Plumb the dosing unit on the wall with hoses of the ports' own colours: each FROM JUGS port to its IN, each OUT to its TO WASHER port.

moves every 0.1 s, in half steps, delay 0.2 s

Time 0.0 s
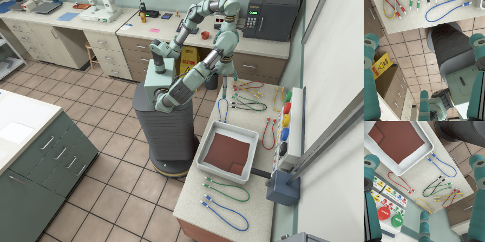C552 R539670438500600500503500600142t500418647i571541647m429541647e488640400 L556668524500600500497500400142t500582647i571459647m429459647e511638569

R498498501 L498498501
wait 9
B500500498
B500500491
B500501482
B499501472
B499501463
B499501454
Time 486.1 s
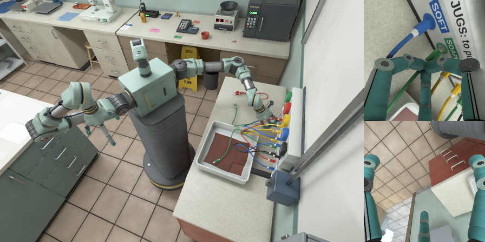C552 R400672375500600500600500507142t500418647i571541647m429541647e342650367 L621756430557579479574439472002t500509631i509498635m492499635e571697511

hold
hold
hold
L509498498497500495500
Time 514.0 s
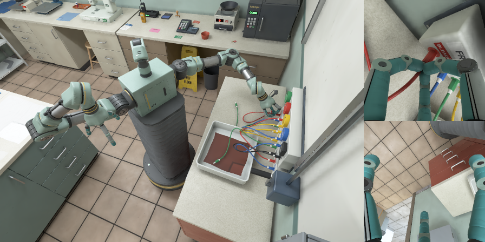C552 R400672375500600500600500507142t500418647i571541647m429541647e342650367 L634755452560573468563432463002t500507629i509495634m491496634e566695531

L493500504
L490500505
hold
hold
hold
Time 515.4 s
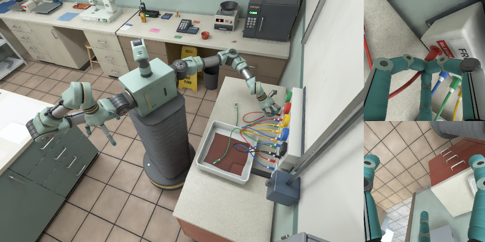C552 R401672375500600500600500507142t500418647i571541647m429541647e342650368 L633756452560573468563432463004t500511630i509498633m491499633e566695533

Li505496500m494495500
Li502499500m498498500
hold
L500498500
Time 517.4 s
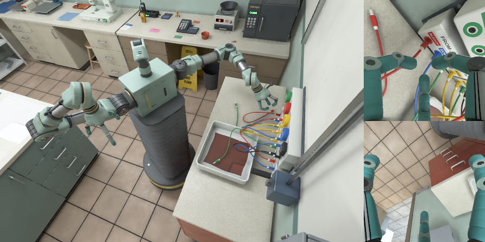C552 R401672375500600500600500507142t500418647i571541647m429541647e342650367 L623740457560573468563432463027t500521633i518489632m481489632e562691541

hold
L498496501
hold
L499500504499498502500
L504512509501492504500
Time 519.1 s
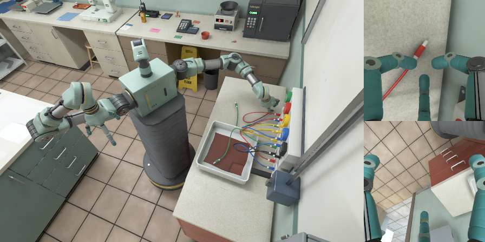C552 R401672375500600500600500507142t500418647i571541647m429541647e342650368 L639769476552584516580446525027t500521633i518489632m481489632e569698523

L498504501
hold
hold
hold
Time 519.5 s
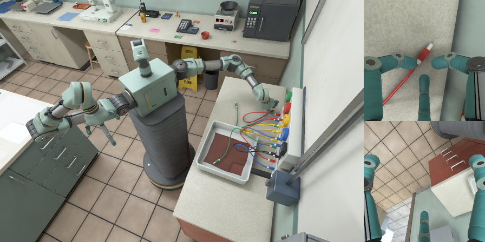C552 R401672375500600500600500507142t500418647i571541647m429541647e342650368 L639772477551584518580446527027t500521633i518489632m481489632e569700521

L498498499
L498500499
L500504500500498500500
L500508500500496500500
L501510498
L501512498501496498500
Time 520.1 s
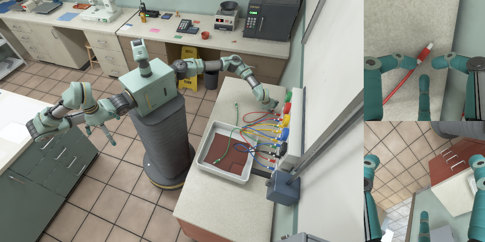C552 R401672375500600500600500507142t500418647i571541647m429541647e342650368 L639773477551584518579446528027t500521633i518489632m481489632e569700520

L502512499501496498500
L500512500
L500512500
L498512499
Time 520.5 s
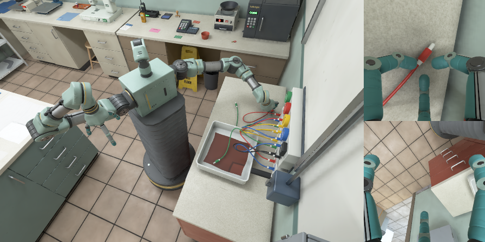C552 R401672375500600500600500507142t500418647i571541647m429541647e342650368 L639775476551584519578445529027t500521633i518489632m481489632e570701518

L500512500
L498510499
L498510501
L498510501
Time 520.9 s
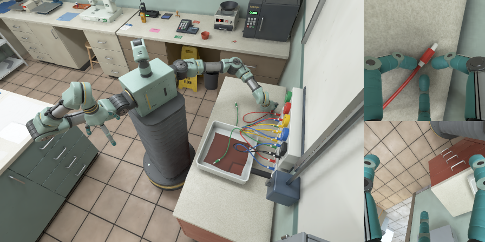C552 R401672375500600500600500507142t500418647i571541647m429541647e342650368 L640778476551584520578445530027t500521633i518489632m481489632e570702517

L498512501
L498512501
L498510501
L498496501m500500501
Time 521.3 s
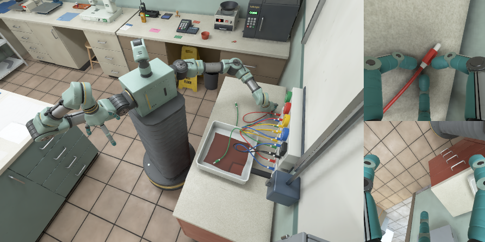C552 R401672375500600500600500507142t500418647i571541647m429541647e342650368 L640780476551584519578445530027t500521633i518489632m481489632e570703517

hold
Li500499501m501499501
hold
hold
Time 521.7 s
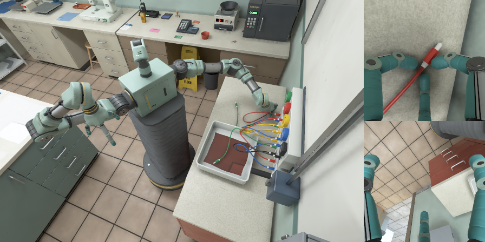C552 R400672375500600500600500507142t500418647i571541647m429541647e342650368 L639780476551584519578445530026t500521633i518490632m482490632e570704516

Lm500499501
L499498504t500496499i496502500m504502500
L499500504500498500500t500495500
L499502504t500495500i495502500m505503500
L499502504498498499500t500499500i495502500m505503500
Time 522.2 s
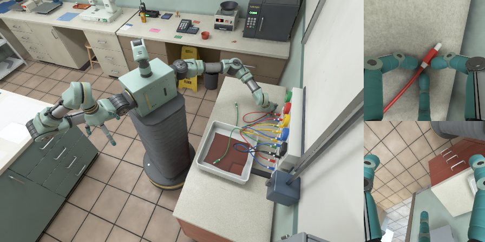C552 R401672375500600500600500507142t500418647i571541647m429541647e342650368 L639780476551584519578445530024t500520633i518490633m483490633e570704517

L497504503t500502500i496503500m504503500
L497506503i496503500m505503500
L498506501i496503500m505503500
L499506502i495502500m505502500
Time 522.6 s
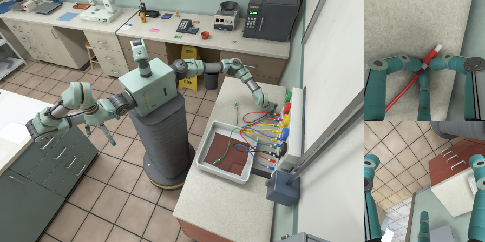C552 R400672375500600500600500507142t500418647i571541647m429541647e342650368 L639780476551584520578445531013t500518632i511493633m489494633e570704517

L499506502i495502500m505502500
Li498500499m506503499
Lt500498500i496501497m504501497
L501502502t500495499i493502495m507502495
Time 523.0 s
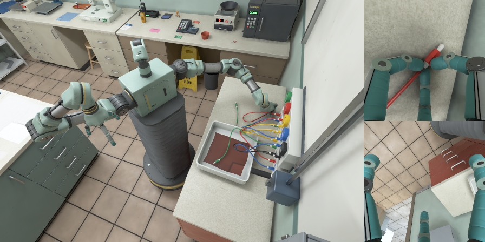C552 R400672375500600500600500507142t500418647i571541647m429541647e342650367 L639781476551584519578445531010t500519632i510496634m491496634e570704517

L501498504i492502495m506502495
L499488502501500498500
L499476502502500492500
L498460501508500481500
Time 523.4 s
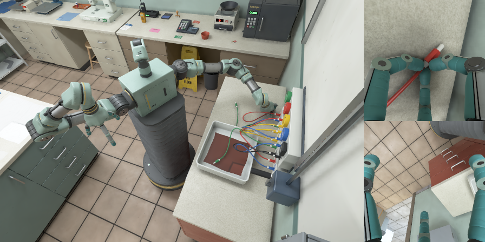C552 R400672375500600500600500507142t500418647i571541647m429541647e342650367 L639780476551584520578445531008t500516631i510496633m492497633e570704517

L498446501513500468500t500499500i492502496m507502496
L496440501517500455500
L496438501520500447500m508502496
L496448501518500451500t500499500
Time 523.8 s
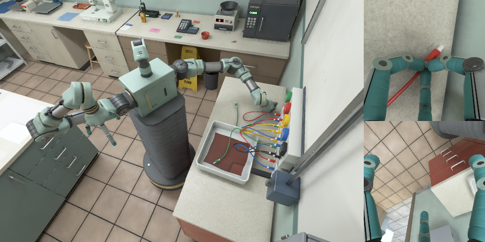C552 R401672375500600500600500507142t500418647i571541647m429541647e342650368 L640776477558579522573438529006t500514631i509498633m492498633e569703518

L498462499515500463500i492502496
L498476499509500478500i491502495
Lt500499500
hold
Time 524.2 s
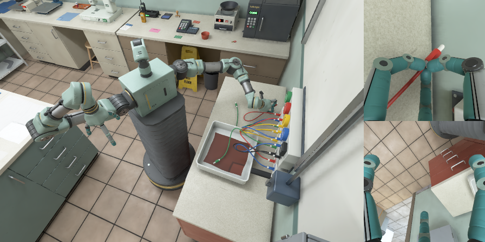C552 R401672375500600500600500507142t500418647i571541647m429541647e342650368 L640767477577557530553418521005t500513631i509498634m492499633e569703519

hold
hold
L498510499495500511500
L498526499490500526500m509502495
L500544500484500541500
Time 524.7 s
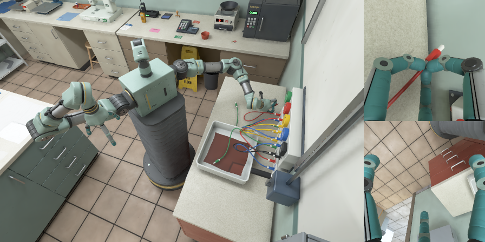C552 R401672375500600500600500507142t500418647i571541647m429541647e342650368 L640766477578554530551416520004t500512631i509498634m492499633e569704518

L500554500480500553500
L500556500480500553500
L499550498483500545500
L499538498487500530500
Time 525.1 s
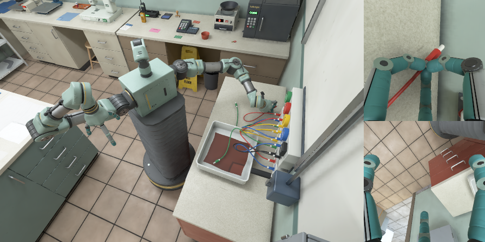C552 R401672375500600500600500507142t500418647i571541647m429541647e342650368 L640772477567570526565428525004t500512631i509498634m492499634e569703518

L498526499
hold
hold
hold
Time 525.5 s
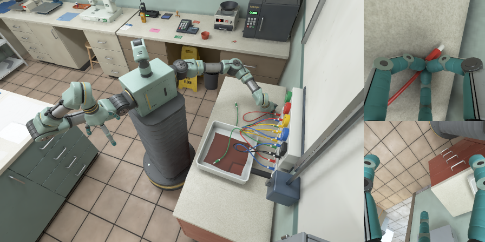C552 R401672375500600500600500507142t500418647i571541647m429541647e342650368 L640780476551584520578445530004t500512631i509499634m492499634e570704516

hold
hold
L498500501i493501496m507501496
L498502501500502500500t500504502i499497498m500497498
Lt500507502i506493499m492492499
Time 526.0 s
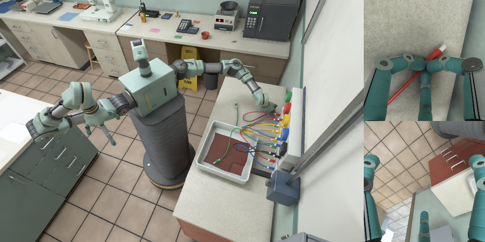C552 R400672375500600500600500507142t500418647i571541647m429541647e342650368 L640781476551584520578446531004t500513630i509499634m492499634e570704516

Lt500508502i508491499m490491499
Lt500508503i509491500m490491500
L498500501t500504501i508492501m491492501
L498496501t500501500i507493501m493493501
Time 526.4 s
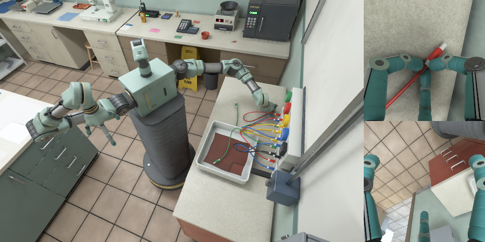C552 R400672375500600500600500507142t500418647i571541647m429541647e342650368 L639781476551584520578445530014t500518632i513495632m487495631e569704516

L499488502i505494501m495494501
L499474502
L499462502i502497501m499497501
L498458501i499501501m502501501
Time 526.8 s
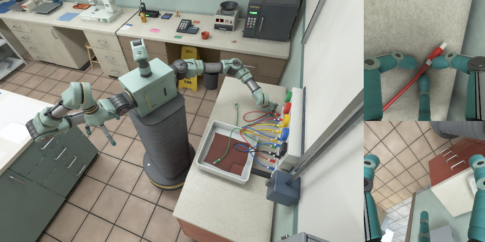C552 R400672375500600500600500507142t500418647i571541647m429541647e342650367 L639780476551584519578446530029t500521632i520489632m480488632e570704517

L498464501i497503500m503503500
hold
L498488501m502502500
Li499501500
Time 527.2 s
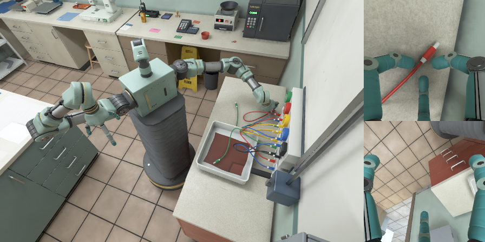C552 R401672375500600500600500507142t500418647i571541647m429541647e342650368 L639775476551584519578446530030t500521632i520487633m480487633e569702518

Lm501501500
hold
hold
L499496502
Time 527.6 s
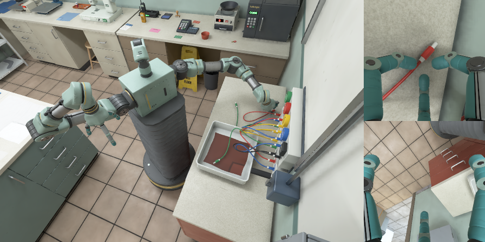C552 R401672375500600500600500507142t500418647i571541647m429541647e342650368 L639774476551584520578446530027t500521632i518489632m482489632e570702519

L503500503501504498500
L505502504501506496500
L507504504501508496500
L508504507501508496500
L509504505501508496500
L507506506501506496500
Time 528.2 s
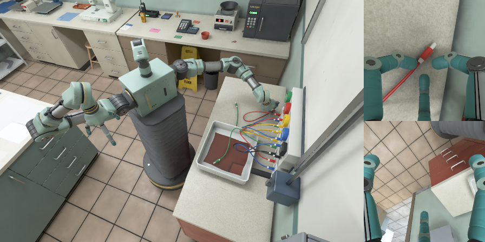C552 R401672375500600500600500507142t500418647i571541647m429541647e342650368 L640774476552583519578444528026t500521632i518489632m482489632e569702519

L505508504
L501510502
L500510500
L498512499
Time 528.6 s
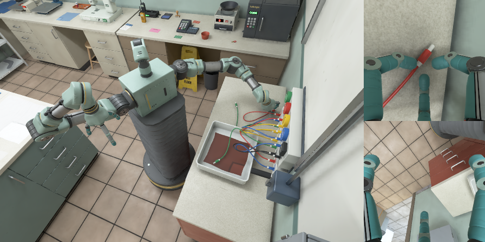C552 R401672375500600500600500507142t500418647i571541647m429541647e342650368 L642776477554582517578443525026t500521632i518489632m482489632e569702519

L498512501
L498512501
L498510501e500500494
L498510501e503500488
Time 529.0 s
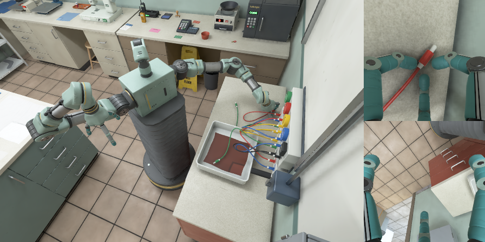C552 R401672375500600500600500507142t500418647i571541647m429541647e342650368 L642778477555582517578443524026t500521632i518489632m482489632e569704519

L498510499
L498508499
L498496501
hold
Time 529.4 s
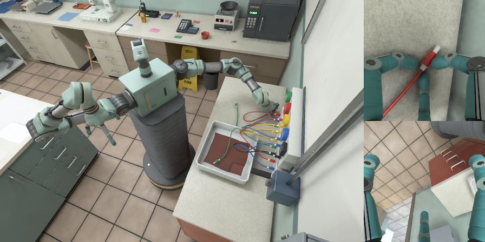C552 R401672375500600500600500507142t500418647i571541647m429541647e342650368 L642780477555582517578443524026t500521632i518490632m482490632e569704518

hold
Lm499499501
Lm499499501
hold
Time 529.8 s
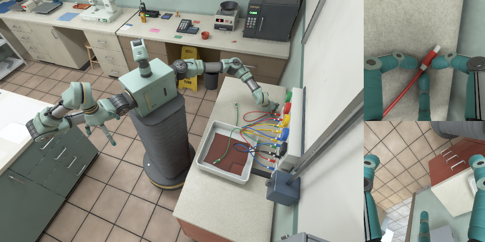C552 R401672375500600500600500507142t500418647i571541647m429541647e342650368 L642780477555582517578443524026t500521632i518490632m482490632e569703518

L498498499t500495500i496502500m504502500
L498500499
L498502499499502498500i496502500m505503500
L498502499t500496500i496502500m505503500
L498504501i496502500m505502500
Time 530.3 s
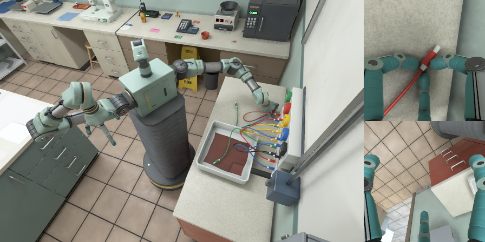C552 R401672375500600500600500507142t500418647i571541647m429541647e342650368 L642780477555582517578443524020t500518632i516491632m484491633e569703518

L498504499500500500500t500502500i496502500m505502499
L498506501i496502500m505503500
L498506501i496502500
L499506502i500499501m505503500
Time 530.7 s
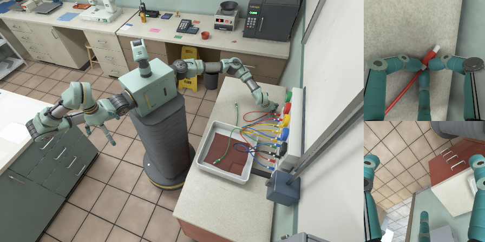C552 R400672375500600500600500507142t500418647i571541647m429541647e342650368 L642780477556581516578442524012t500516632i512493632m489493633e569704518

Lt500499500i499499499m502500499
Lt500495498i494502496m506502495
L501500504m505502496
L499496504
